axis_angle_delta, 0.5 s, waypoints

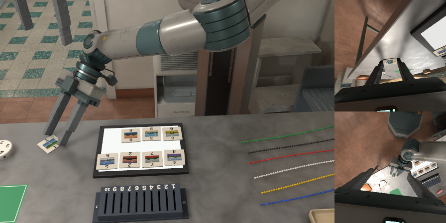R 651 -146 264, 0 0 -100, 0 100 0, 128. L 736 -97 17, 70 -8 -71, 12 99 0, 50. Camera 1087 495 612, -64 -43 -64, -56 83 0

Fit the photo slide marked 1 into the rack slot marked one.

right position: 0.0 0.0 0.0; rotation: -0.67 -0.74 -0.01 0.1
left position: -1.1 3.2 2.7; rotation: -0.79 0.19 0.59 3.4; gripper: 4.4
